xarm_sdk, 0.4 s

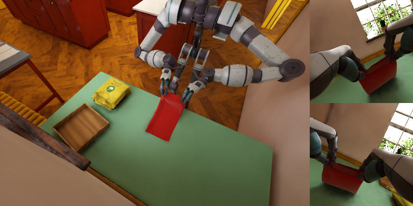R 606 13 167, 59 24 -77, 78 6 62, 0, tips 22 50 154, 29 68 156, 5 61 155. L 606 152 165, 59 -24 -77, -79 5 -61, 0, tips 21 -44 154, 31 -61 154, 6 -61 155. Base. Camera 1228 254 974, -51 -26 -82, -49 87 2
right.set_servo_cartesian([606.4, 12.6, 166.6, 141.0, -8.9, 101.3])
right.set_gripper_position(0)
right.move_thumb(21.5, 49.9, 154.1)
right.move_index(29.4, 67.9, 155.9)
right.move_middle(5.2, 61.2, 154.9)
left.set_servo_cartesian([606.1, 151.9, 165.2, -141.5, -9.0, -101.0])
left.set_gripper_position(0)
left.move_thumb(20.9, -43.9, 154.2)
left.move_index(31.1, -61.3, 154.4)
left.move_middle(5.6, -60.6, 154.6)
base.move(0.0, 0.0, 0.0)

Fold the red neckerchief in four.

right.set_servo_cartesian([623.3, 12.6, 202.0, 150.4, -10.4, 99.7])
right.move_thumb(23.4, 72.8, 145.6)
right.move_index(28.9, 51.0, 149.2)
right.move_middle(6.6, 53.6, 151.3)
left.set_servo_cartesian([622.8, 151.6, 200.7, -151.1, -10.6, -99.2])
left.set_gripper_position(4)
left.move_thumb(23.2, -68.3, 145.6)
left.move_index(29.1, -47.7, 148.9)
left.move_middle(6.3, -54.4, 151.4)
base.move(0.1, -0.2, 0.0)
